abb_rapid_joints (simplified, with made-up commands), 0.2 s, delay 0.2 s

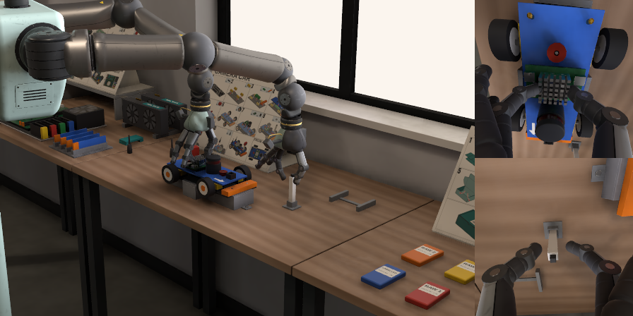R joints 92 16 -130 36 -65 32 11, 700 -313 876, 0 0 -100, -27 96 0, 32, tips 0 -25 145, 23 103 129, 0 24 147, -23 103 129. L joints 97 -5 -116 72 -66 17 5, 539 -60 885, -3 -2 -100, 96 28 -4, 33, tips 0 26 144, 23 -84 142, 0 -24 146, -23 -84 142. Torso joints 753. Base. Camera -363 -1998 1623, 44 83 -33, 88 -47 0
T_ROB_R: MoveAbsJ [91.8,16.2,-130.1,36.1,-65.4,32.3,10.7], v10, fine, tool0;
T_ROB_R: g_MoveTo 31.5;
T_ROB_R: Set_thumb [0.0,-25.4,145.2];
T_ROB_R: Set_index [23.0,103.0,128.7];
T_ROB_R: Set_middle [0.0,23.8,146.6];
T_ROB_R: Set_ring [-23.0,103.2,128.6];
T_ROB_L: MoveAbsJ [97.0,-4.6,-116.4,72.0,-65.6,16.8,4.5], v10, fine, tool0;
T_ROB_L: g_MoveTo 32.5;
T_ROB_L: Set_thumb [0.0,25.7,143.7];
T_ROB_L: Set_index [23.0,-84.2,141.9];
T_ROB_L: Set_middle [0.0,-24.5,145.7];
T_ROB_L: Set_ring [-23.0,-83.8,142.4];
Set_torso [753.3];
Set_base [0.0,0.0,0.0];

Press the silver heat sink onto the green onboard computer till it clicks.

T_ROB_R: MoveAbsJ [92.0,16.3,-130.1,36.3,-65.5,32.2,10.7], v10, fine, tool0;
T_ROB_R: g_MoveTo 31.4;
T_ROB_R: Set_thumb [0.0,-26.2,145.2];
T_ROB_R: Set_index [23.0,103.3,129.2];
T_ROB_R: Set_middle [0.0,23.6,146.6];
T_ROB_R: Set_ring [-23.0,103.4,128.9];
T_ROB_L: MoveAbsJ [97.4,-4.5,-116.1,72.5,-66.0,16.9,4.7], v10, fine, tool0;
T_ROB_L: g_MoveTo 17.5;
T_ROB_L: Set_thumb [0.0,-7.1,129.4];
T_ROB_L: Set_index [23.0,-78.2,144.9];
T_ROB_L: Set_middle [0.0,22.7,117.7];
T_ROB_L: Set_ring [-23.0,-79.0,145.0];
Set_torso [752.3];
Set_base [-0.1,0.0,0.0];
